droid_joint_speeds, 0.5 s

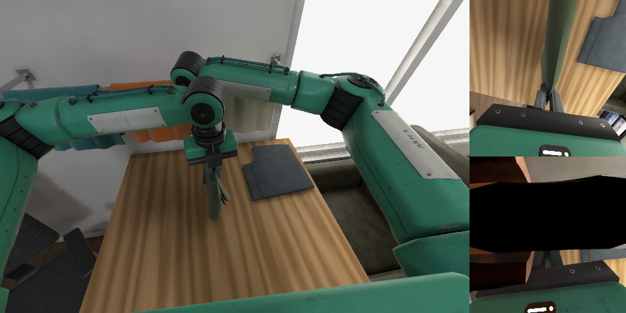R joints 94 9 -86 83 78 -89 63, 650 61 1071, 28 3 -96, 18 -98 2, 11. L joints 92 22 -81 117 95 -98 106, 440 15 1069, 0 0 -100, 18 -98 0, 8. Torso joints 654. Base. Head -6 46. Camera 137 -8 1446, 69 -7 -72, -10 -99 0

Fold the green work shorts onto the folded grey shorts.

[0.00, 0.00, 0.00, 0.00, 0.00, 0.00, 0.00, 0.95, 0.00, 0.00, 0.00, 0.00, 0.00, 0.00, 0.00, 0.96, 0.000, 0.004, -0.004, -0.004, 0.00, 0.00]
